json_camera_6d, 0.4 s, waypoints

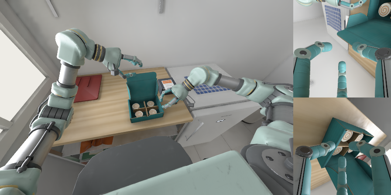R 104 37 571, -63 60 49, -75 -32 -58, 33, tips 0 -25 146, 21 12 146, -21 12 146. L -53 -145 469, 77 12 63, -33 92 22, 47, tips 0 32 147, 27 -16 147, -27 -16 147. Base. Head -15 48. Camera 1398, 0 -67 -75
{"right": {"position": [0.104, 0.037, 0.571], "rotation": [0.191, 0.736, -0.649, -0.750, -0.318, -0.581], "gripper": 0.033, "thumb": [0.000, -0.025, 0.146], "index": [0.021, 0.012, 0.146], "middle": [-0.021, 0.012, 0.146]}, "left": {"position": [-0.053, -0.145, 0.469], "rotation": [0.549, 0.380, -0.744, -0.331, 0.917, 0.224], "gripper": 0.047, "thumb": [0.000, 0.032, 0.147], "index": [0.027, -0.016, 0.147], "middle": [-0.027, -0.016, 0.147]}, "base": [0.000, 0.000, 0.000], "head": [-0.261, 0.838]}

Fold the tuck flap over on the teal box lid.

{"right": {"position": [0.104, 0.037, 0.571], "rotation": [0.192, 0.734, -0.651, -0.752, -0.316, -0.578], "gripper": 0.037, "thumb": [0.000, -0.026, 0.147], "index": [0.022, 0.013, 0.147], "middle": [-0.023, 0.013, 0.147]}, "left": {"position": [0.004, -0.159, 0.461], "rotation": [0.510, 0.615, -0.601, -0.480, 0.784, 0.395], "gripper": 0.048, "thumb": [0.000, 0.032, 0.147], "index": [0.028, -0.016, 0.147], "middle": [-0.027, -0.016, 0.147]}, "base": [0.000, 0.000, 0.000], "head": [-0.261, 0.838]}
